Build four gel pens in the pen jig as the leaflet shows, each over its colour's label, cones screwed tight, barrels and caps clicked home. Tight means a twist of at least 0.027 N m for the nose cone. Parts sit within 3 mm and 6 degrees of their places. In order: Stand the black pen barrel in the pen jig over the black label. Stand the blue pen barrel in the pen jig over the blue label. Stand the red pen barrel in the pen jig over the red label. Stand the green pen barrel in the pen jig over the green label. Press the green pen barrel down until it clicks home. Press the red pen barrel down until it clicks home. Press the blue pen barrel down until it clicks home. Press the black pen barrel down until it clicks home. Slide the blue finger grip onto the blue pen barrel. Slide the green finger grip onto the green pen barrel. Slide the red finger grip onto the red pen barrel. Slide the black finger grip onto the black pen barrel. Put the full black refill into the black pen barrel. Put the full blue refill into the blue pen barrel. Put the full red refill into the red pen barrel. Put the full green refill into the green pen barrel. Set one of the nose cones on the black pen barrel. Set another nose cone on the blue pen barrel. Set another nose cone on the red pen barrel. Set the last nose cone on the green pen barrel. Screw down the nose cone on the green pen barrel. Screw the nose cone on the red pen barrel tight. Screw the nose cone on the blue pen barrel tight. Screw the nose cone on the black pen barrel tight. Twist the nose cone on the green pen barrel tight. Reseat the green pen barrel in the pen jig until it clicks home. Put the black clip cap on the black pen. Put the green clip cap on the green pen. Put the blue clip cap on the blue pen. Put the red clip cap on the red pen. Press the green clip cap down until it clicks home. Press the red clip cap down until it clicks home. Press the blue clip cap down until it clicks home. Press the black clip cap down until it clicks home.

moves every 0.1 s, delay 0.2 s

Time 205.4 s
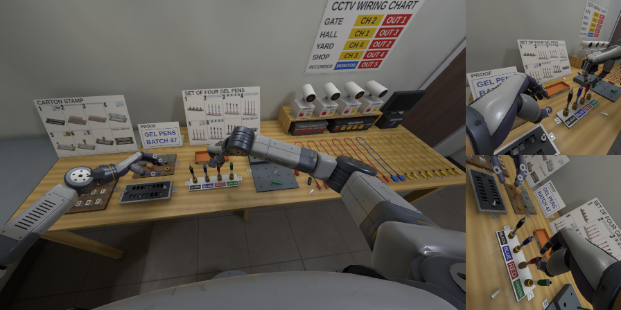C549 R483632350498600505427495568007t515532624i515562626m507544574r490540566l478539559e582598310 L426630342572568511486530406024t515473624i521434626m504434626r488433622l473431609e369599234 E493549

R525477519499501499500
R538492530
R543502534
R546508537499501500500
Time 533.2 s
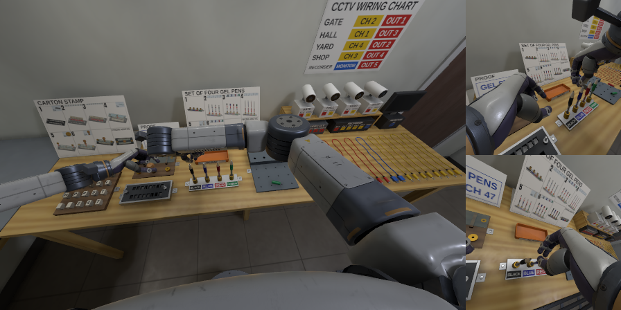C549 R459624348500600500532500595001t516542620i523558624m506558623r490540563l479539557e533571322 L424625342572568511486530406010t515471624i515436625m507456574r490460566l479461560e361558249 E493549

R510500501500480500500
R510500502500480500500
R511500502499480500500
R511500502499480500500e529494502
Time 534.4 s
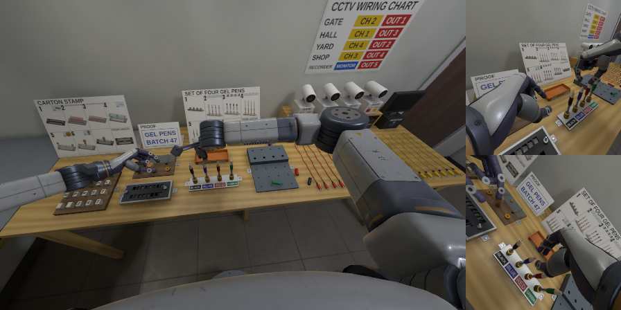C549 R471624349500600500449500586019t515530624i523564626m506564625r490540566l479539559e566568324 L424625342572568511486530406010t515471624i515436625m507456574r490460566l479461560e361558249 E493549

R507500501499480500500
R507500501500480500500
R507500501500480501500
R506500501500480501500
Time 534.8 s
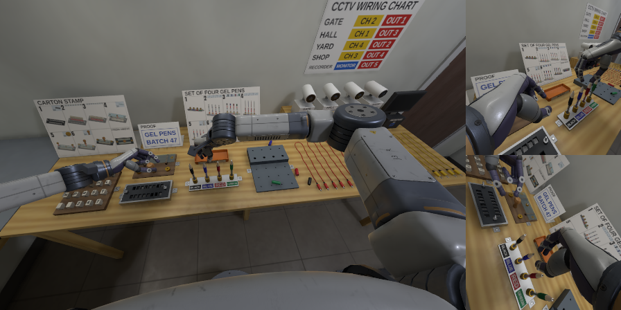C549 R474624350501600500424500565019t515530624i523564626m506564625r490540566l479539559e574565323 L424625342572568511486530406010t515471624i515436625m507456574r490460566l479461560e361558249 E493549

R506500501500480500500
R506500501500480500500
R507500501500480500500
R507500501500480500500
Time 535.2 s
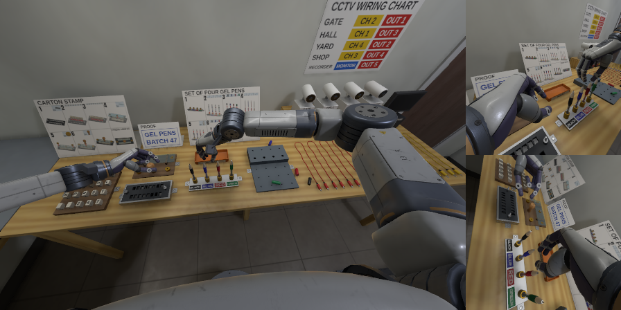C549 R476624350500600500409500541019t515530624i523564626m506564625r490540566l479539559e578564322 L424625342572568511486530406010t515471624i515436625m507456574r490460566l479461560e361558249 E493549

R507500501500481500500
R504500501500487500500
hold
hold
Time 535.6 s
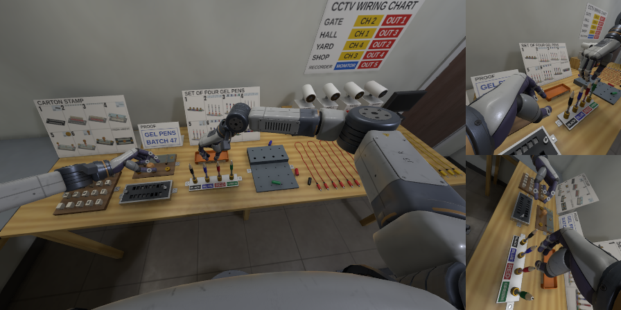C549 R479624350500600500402500518019t515530624i523564626m506564625r490540566l479539559e580566321 L424625342572568511486530406010t515471624i515436625m507456574r490460566l479461560e361558249 E493549

hold
R502500500500493500500
R505500500500485500500e499502500
R506500500499480500500
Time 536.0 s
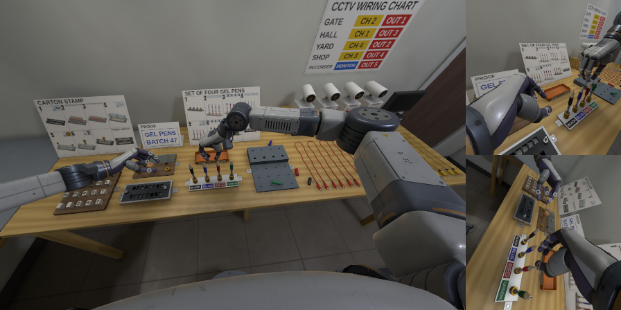C549 R479624350500600500401500514019t515530624i523564626m506564625r490540566l479539559e580567321 L424625342572568511486530406010t515471624i515436625m507456574r490460566l479461560e361558250 E493549

R506500501499479500500
R506501501500480500500
R507500501500480500500
R507500501500480500500
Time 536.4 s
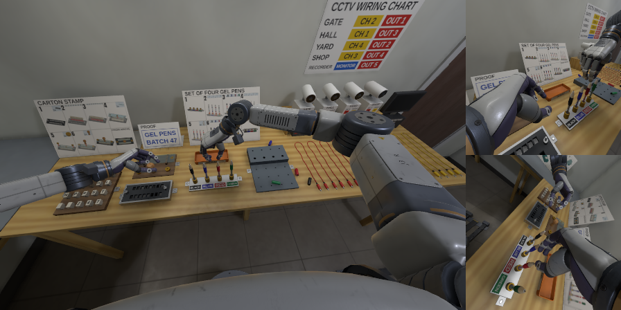C549 R481624351500600500401500486019t515530624i523564626m506564625r490540566l479539559e578570321 L424625342572568511486530406010t515471624i515436625m507456574r490460566l479461560e361558250 E493549

R506500501500480500500
R506501501500480499500
R506500501500480499500
R506500501500480500500
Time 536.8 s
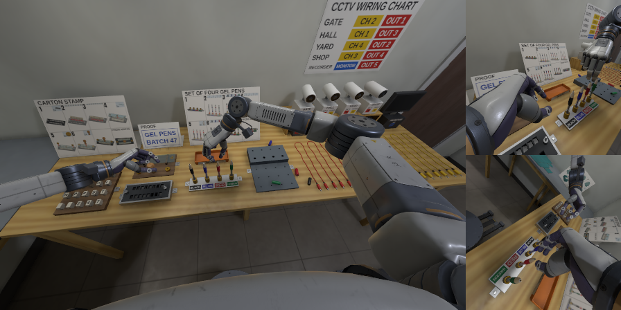C549 R484624351500600500408500462019t515530624i523564626m506564625r490540566l479539559e575572322 L424625342572568511486530406010t515471624i515436625m507456574r490460566l479461560e361558250 E493549

R507500501500480500500e486499503
R507500501500480500500e486496503
R507499501500480500500
R508500501500480499500
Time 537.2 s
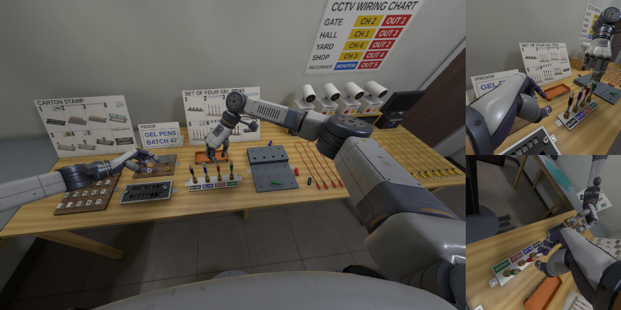C549 R487624351500600500422500437019t515530624i523564626m506564625r490540566l479539559e570573323 L424625342572568511486530406010t515471624i515436625m507456574r490460566l479461560e361558250 E493549

R510500502500480499500
R512500502500480500500
R512500501500480500500
R512500501500480500500
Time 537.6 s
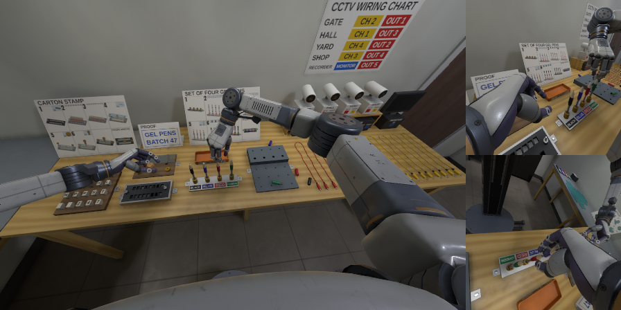C549 R491624352500600500446500416019t515530624i523564626m506564625r490540566l479539559e563571324 L424625342572568511486530406010t515471624i515436625m507456574r490460566l479461560e361558250 E493549

R512500502500480499500
R511500502500480499500e487494502
R511500502500481499500e490493501
R509500501500485500500
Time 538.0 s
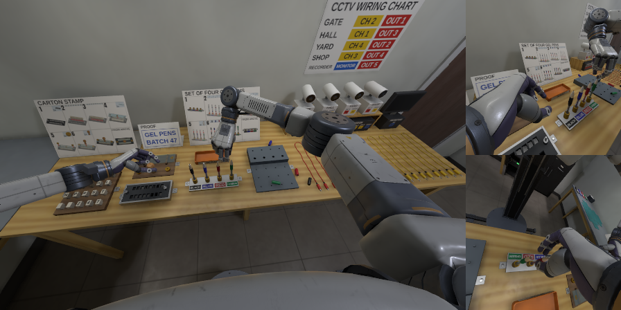C549 R495624352500600500468500405019t515530624i523564626m506564625r490540566l479539559e560571324 L424625342572568511486530406010t515471624i515436625m507456574r490460566l479461560e361558250 E493549

R507501501500489500500
hold
R501500500500498499500
hold
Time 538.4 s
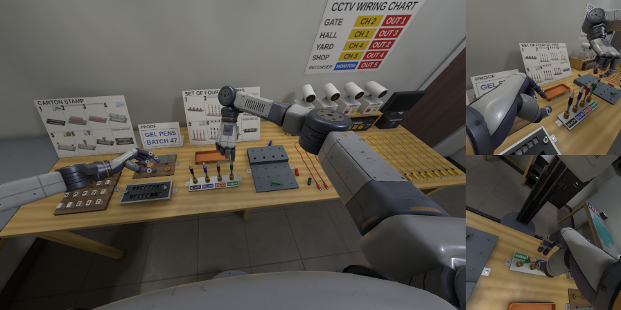C549 R498624353500600500488500401019t515530624i523564626m506564625r490540566l479539559e556569325 L424625342572568511486530406010t515471624i515436625m507456574r490460566l479461560e361558250 E493549

hold
hold
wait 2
R500509500
R500518500
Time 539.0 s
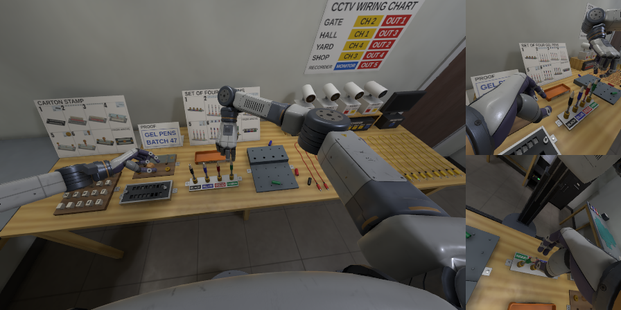C549 R499624353500600500488500401019t515530624i523564626m506564625r490540566l479539559e556569325 L424625342572568511486530406010t515471624i515436625m507456574r490460566l479461560e361558250 E493549

R500521500
R500517500
R500514500
R500512500
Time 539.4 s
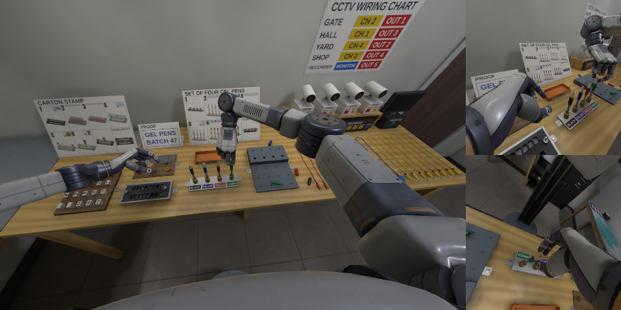C549 R499631353500600500488500401019t515530624i523564626m506564625r490540566l479539559e555573324 L424625342572568511486530406010t515471624i515436625m507456574r490460566l479461560e361558249 E493549

R500507500
hold
hold
hold
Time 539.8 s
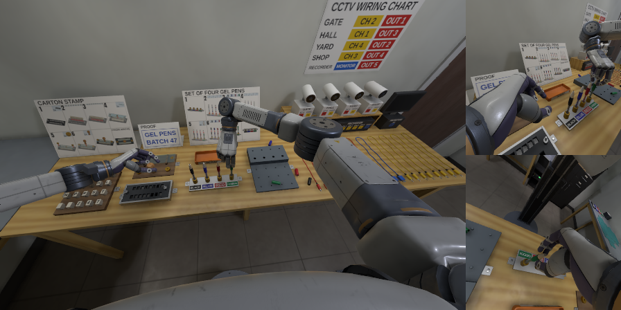C549 R499634353500600500488500401019t515530624i523564626m506564625r490540566l479539559e555575324 L424625342572568511486530406010t515471624i515436625m507456574r490460566l479461560e361558250 E493549

Rt500505500i500494500m500495500
hold
Rt500505500i500493500m500495500
Rt500504500i500494500m500495500
Rt500504500i500493500m500495500
Rt499500500m500499500
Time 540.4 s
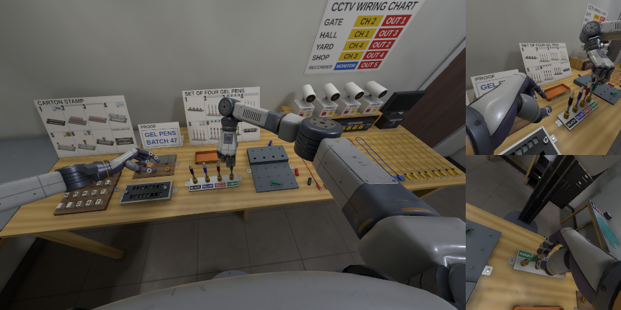C549 R499634353500600500488500401009t515535624i523558626m506559625r490540566l479539559e555575324 L424625342572568511486530406010t515471624i515436625m507456574r490460566l479461560e361558250 E493549

Rt500507498i499496498m500497498r500500499l500500499
Rt501515494i498495496m500494496r500500497l500500497
Rt502517493i498495496m499493496
Rt502513495i499496498m499494497r500500497l501501497
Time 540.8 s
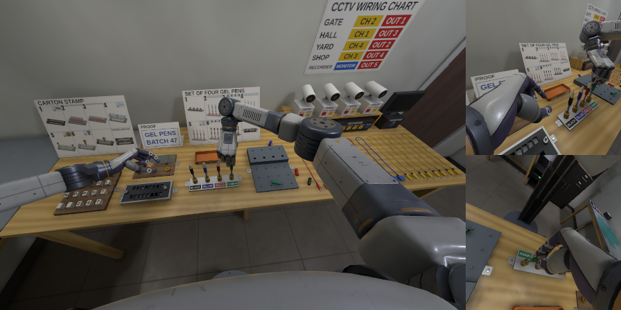C549 R499634353500600500488500401004t515536625i524552626m506556625r490540565l479539559e555575324 L424625342572568511486530406010t515471624i515436625m507456574r490460566l479461560e361558250 E493549

Rt501511497r500500497
R500501500t501510497i499494498r500500497l501501498
R500501500500511500500t500510497r500500497l500500498
R500501500500531500500e531502498
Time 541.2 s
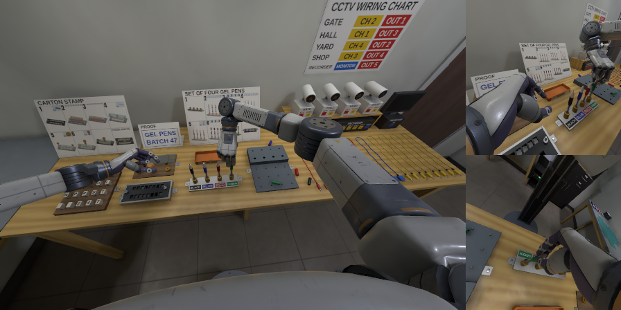C549 R499634353500600500488500401002t516538624i524554625m506557625r490540561l479540555e555575324 L424625342572568511486530406010t515471624i515436625m507456574r490460566l479461560e361558250 E493549

R501500501500547501500t500511496m500492496r500501497l500500498
R502500500500552501500t500513495l500501498
R502500500500554501500t501515495i498494498m500491496e557504487
R501500499500554500500t501515494i498493497m500490495r499501499l500501499
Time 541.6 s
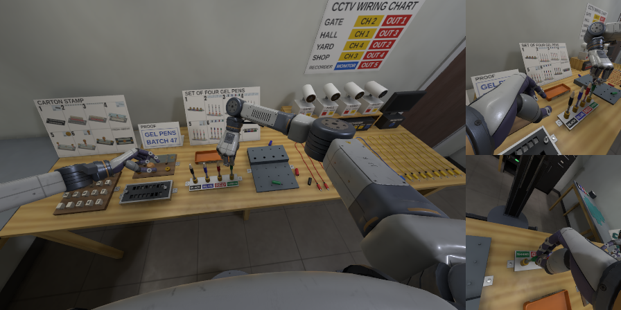C549 R499634353500600500446500416002t516538624i524553625m506557625r490540558l479540553e571576322 L424625342572568511487530406010t515471624i515436625m507456574r490460566l479461560e361558249 E493549

R501500499500552500500t500516494l500501499
R500500499500551501500m500489495r500502499
R500500500501548501500e533487488
R500500499501544501500
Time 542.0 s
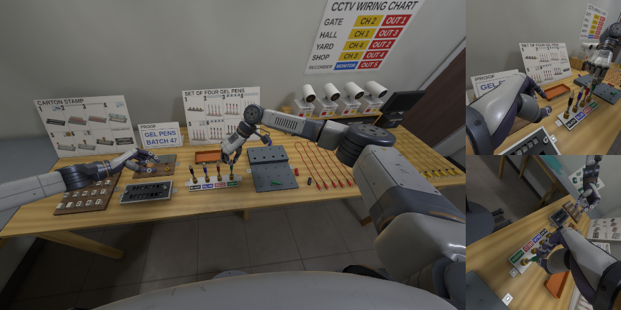C549 R499634353501600500403501474001t516538624i523552625m506557625r490541556l478542551e589576316 L424625342572568511486530406010t515471624i515436625m507456574r490460566l479461560e361558250 E493549

R500500498500539500500e515490494
R500500498500538500500
R499501499500538500500
R499500499500539500500
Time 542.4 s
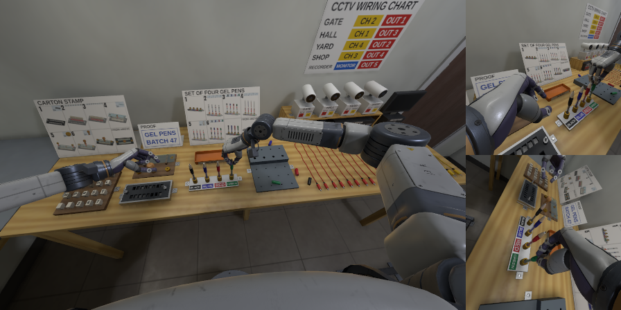C549 R499634352500600500404500527001t515538624i523552625m507557626r490543556l478542551e596572314 L424625342572568511486530406010t515471624i515436625m507456574r490460566l479461560e361558250 E493549

R499500499500542500500i499495498m499488494
R499500500500546500500
R499500500500550500500
R499500500500553500500
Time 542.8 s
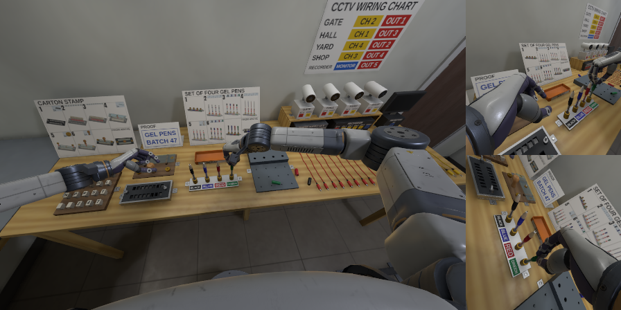C549 R499635352500600500432500574001t515538624i524552625m507557626r490543556l478542551e595575313 L424625342572568511486530406010t515471624i515436625m507456574r490460566l479461560e361558250 E493549

R498500500500554499500e456516513
R498500500500554499500
R499500499500540499500
R500501498499520499500
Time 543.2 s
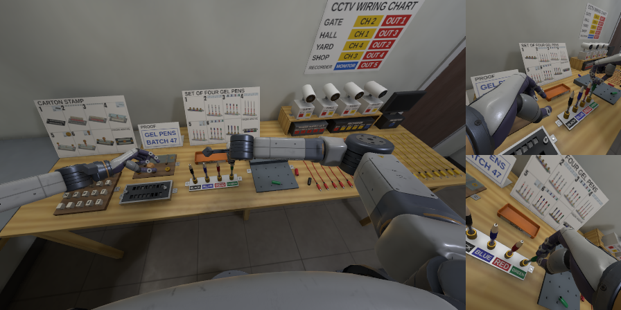C549 R499635352499600500498500600001t515538624i524552625m507557626r490543556l478542551e583582317 L424625342572568511486530406010t515471624i515436625m507456574r490460566l479461560e361558250 E493549

R501500500499506499500
hold
hold
hold
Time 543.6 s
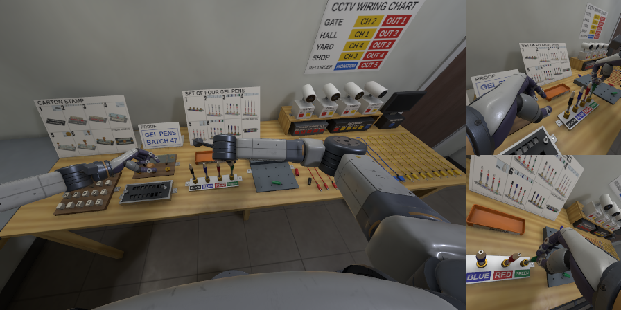C549 R499634352500600500534500594001t515538624i524552625m507557626r490543556l478542551e573586318 L424625342572568511486530406010t515471624i515436625m507456574r490460566l479461560e361558250 E493549

Rt501511496i499497499m499491495
Rt500503499i500499500m500497499
Rt500499500i500501500m500501500
Rt500497500i500503500m500504500
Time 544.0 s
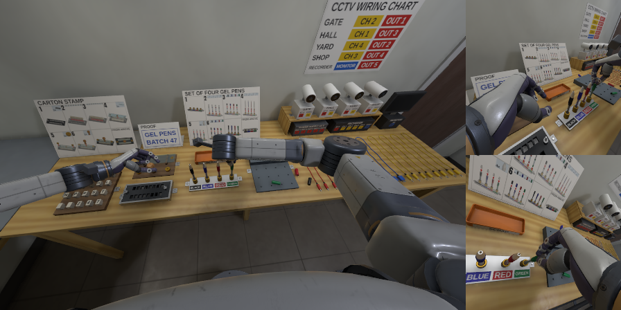C549 R499634352500600500534500594002t516538624i524552625m507557625r490543556l478542551e573586318 L424625342572568511486530406010t515471624i515436625m507456574r490460566l479461560e361558250 E493549

Rt500495500i501507500m500506500
Rt500494500i501509500m500505500r500497503l500500503
Rt500496500i499507500m500502500r500498506l500499504
Rl501498506
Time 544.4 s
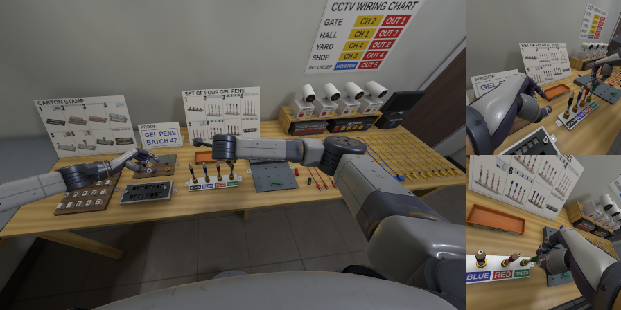C549 R499634352500600500534500594011t516534624i525558625m507562626r490543556l478542551e573586318 L424625342572568511486530406010t515471624i515436625m507456574r490460566l479461560e361558250 E493549

R500500500500495500500r500500503l500498503
R500501500500477500500r500500502e520490498
R501500500500459500500r500500502l500500502
R502500500500449500500
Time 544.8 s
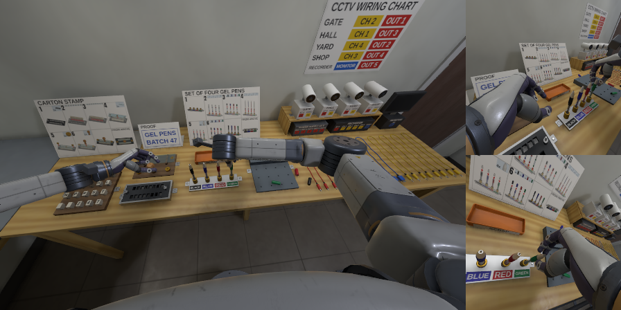C549 R499635352500600500532500595017t515531624i524563625m507563626r490541562l478540557e574586318 L424625342572568511486530406010t515471624i515436625m507456574r490460566l479461560e361558250 E493549

R502500500500447500500r500500502e543484488
R501500500500446501500r500500502
R500499500500447501500l500499501e528478492
R500499501500453501500e517475497
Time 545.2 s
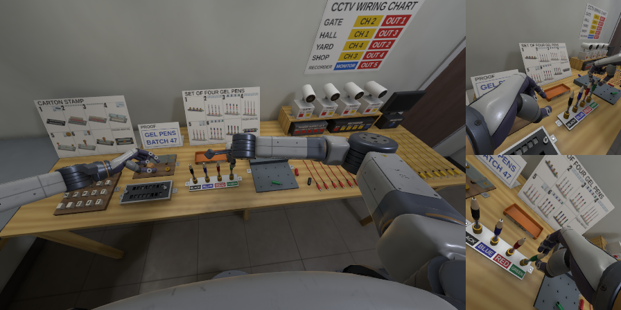C549 R499635352501600499469501595017t516531624i523563625m507563626r490540564l478540558e588580315 L424625342572568511486530406010t515471624i515436625m507456574r490460566l479461560e361558250 E493549

R500499501500458501500l501499501
R501499501500462501500
R501499502500463501500
R500499502500463501500
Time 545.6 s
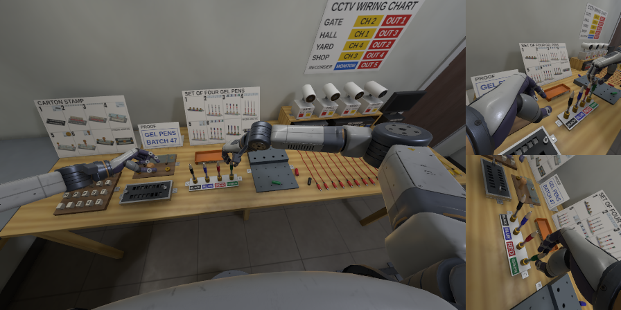C549 R499635352501600500413501549017t516531624i523563625m507563626r490540566l479539560e596570314 L424625342572568511486530406010t515471624i515436625m507456574r490460566l479461560e361558250 E493549

R499499501500461501500e485506507
R499500500500459501500
R499500501500456500500
R499501500500452500500e464508513
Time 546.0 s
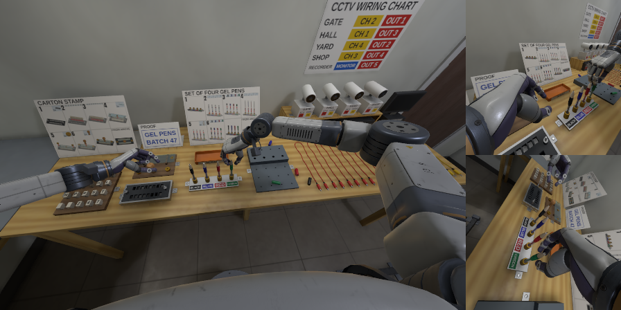C549 R499634352500600500400500499017t516531624i523563625m507563626r490540566l479539560e591572316 L424625342572568511486530406010t515471624i515436625m507456574r490460566l479461560e361558250 E493549

R499500500500449500500
R499499501500447500500
R499500501500446499500e443499513
R499500500500446499500
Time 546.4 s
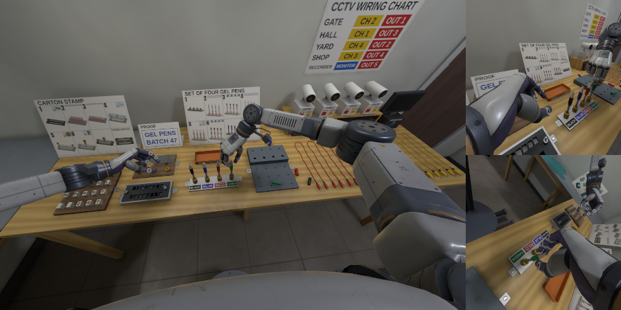C549 R499634353499600500423500437017t516531624i523563625m507563626r490540566l479539560e575575321 L424625342572568511486530406010t515471624i515436625m507456574r490460566l479461560e361558249 E493549

R499500500500450499500e446492507
R500500500500468499500
hold
R502501501501497499500
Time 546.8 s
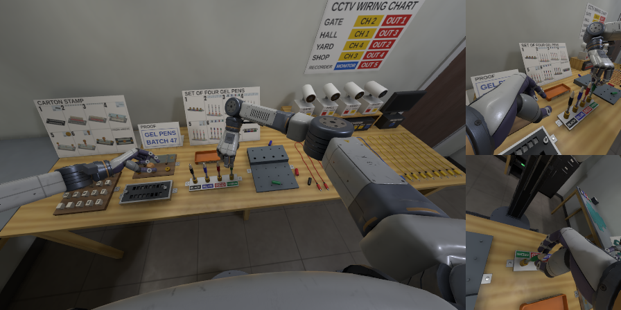C549 R498635352499600499476499403017t516531624i523563625m507563626r490540566l479539560e559573324 L424625342572568511486530406010t515471624i515436625m507456574r490460566l479461560e361558249 E493549

hold
hold
hold
Rt499503501i500496501m500494500
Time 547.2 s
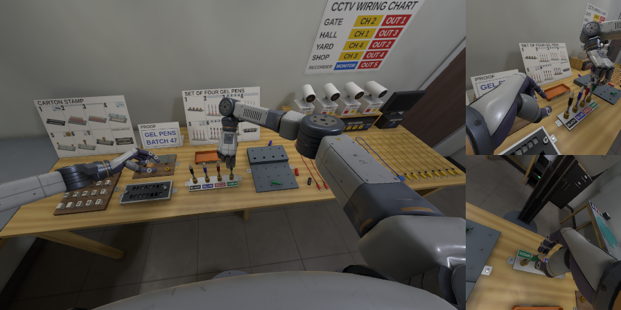C549 R498635353499600500488500401017t516531624i523563625m507563626r490540566l479539560e555572324 L424625342572568511486530406010t515471624i515436625m507456574r490460566l479461560e361558250 E493549

hold
Rt500504500i500495500m500494499
Rt500506500i500493500m500494500
Ri500494500m500495500
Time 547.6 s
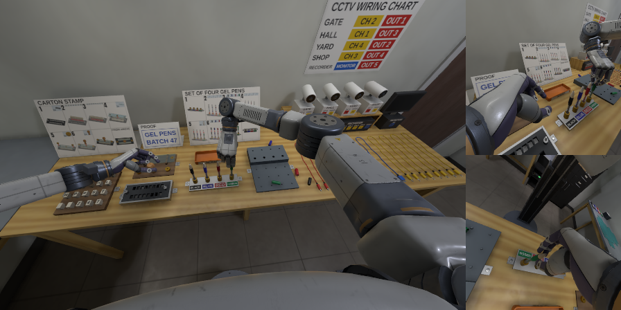C549 R499635353500600500488500401011t515533625i524560626m507558626r490540566l479539560e555572324 L424625342572568511486530406010t515471624i515436625m507456574r490460566l479461560e361558250 E493549

Rt500500499i500496500m500495500
R500500500t501508497i499496498m499497498l500500499
Rt502516494i498493496m499495496r500500497l500500498
Rt503522492i498491496m499493495l501500497
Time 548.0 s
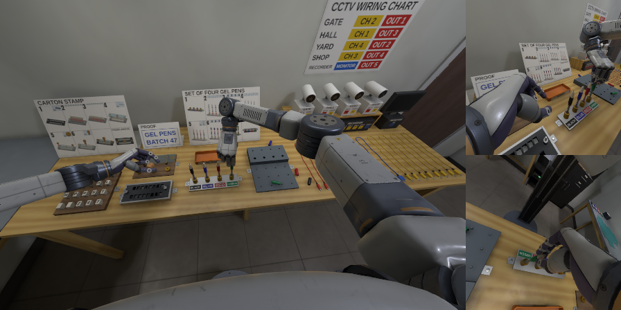C549 R499634353500600500488500401005t515534625i524555626m507553626r490540566l479539560e555572324 L424625342572568511486530406010t515471624i515436625m507456574r490460566l479461560e361558250 E493549

Rt502519493r500500497
Ri497489496r500500497l501500497
Ri496487495m500496498
R500500500500511500500t503515495r499500497l500500498
